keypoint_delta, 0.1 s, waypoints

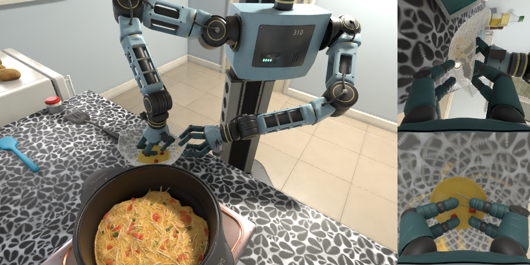R -129 611 633, -11 99 7, 72 3 69, 14, tips 19 -15 109, 19 15 109, -19 15 109, -19 -14 109. L -21 561 619, -92 40 2, -40 -92 1, 28, tips 19 21 131, 19 -23 131, -19 -23 131, -19 23 131. Camera 635, 3 63 77, 100 -4 0

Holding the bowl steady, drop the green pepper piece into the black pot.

R496501497489498496489499509t500500500i500500500m500500500r500499500 L500498502504512496498495497t500495500i500505500m500505500r500495500
